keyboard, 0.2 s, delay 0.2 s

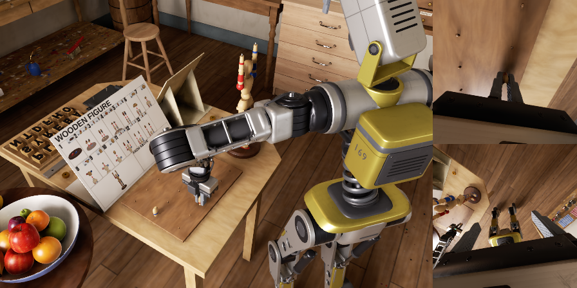R 393 437 1089, 0 100 0, 96 0 27, 110. L -50 954 745, 0 100 0, 82 0 -58, 12. Base. Camera 983, 0 68 73, 100 0 0

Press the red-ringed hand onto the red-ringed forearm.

L> d3 r25 w6 x12
